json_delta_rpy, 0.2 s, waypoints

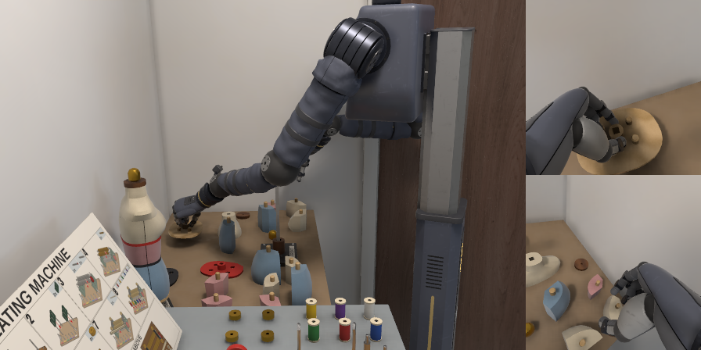R 380 -201 174, 15 22 -96, 82 -57 0, 24, tips 15 20 124, 15 74 125, 6 43 75, -10 40 67, -21 39 60. L 655 62 65, 32 -31 -89, -88 -44 -16, 11, tips 15 -28 124, 15 -62 126, 7 -45 63, -10 -42 57, -22 -42 51. Base. Camera -230 1330 680, 41 -86 -29, -91 -42 -3

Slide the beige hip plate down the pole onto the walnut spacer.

{"right": {"position": {"x": 0.4, "y": -0.2, "z": -0.2}, "thumb": {"thumb_x": 0.1, "thumb_y": -0.2, "thumb_z": 0.0}, "index": {"index_x": 0.0, "index_y": 0.1, "index_z": 0.0}, "middle": {"middle_x": 0.0, "middle_y": 0.0, "middle_z": 0.1}, "little": {"little_x": 0.2, "little_y": 0.0, "little_z": 0.1}}, "left": {"position": {"x": -8.3, "y": -5.8, "z": 25.9}, "rotation": {"roll": -0.4, "pitch": -0.3, "yaw": -9.0}, "grip": 0.00, "thumb": {"thumb_x": 2.0, "thumb_y": -11.0, "thumb_z": -3.0}, "index": {"index_x": 2.0, "index_y": 10.0, "index_z": -3.0}, "middle": {"middle_x": -0.1, "middle_y": 0.0, "middle_z": 0.4}, "ring": {"ring_x": -0.4, "ring_y": -1.2, "ring_z": -0.4}, "little": {"little_x": 0.4, "little_y": 0.2, "little_z": 0.5}}}
